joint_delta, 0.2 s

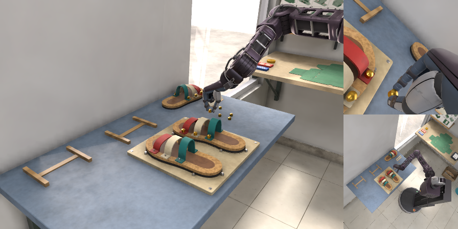R joints 92 56 -119 114 38 -71 107, 497 -255 71, 2 -1 -100, 86 -51 2, 2, tips 12 28 104, 14 49 106, 6 37 58, -9 34 51, -18 33 47. Torso joints 720. Base. Camera 521 714 513, 10 -89 -44, -99 -12 2

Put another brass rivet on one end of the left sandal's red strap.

R518403520443562474509498t501506498i501493498m500500500r500500500l500500500 T502 B500500500
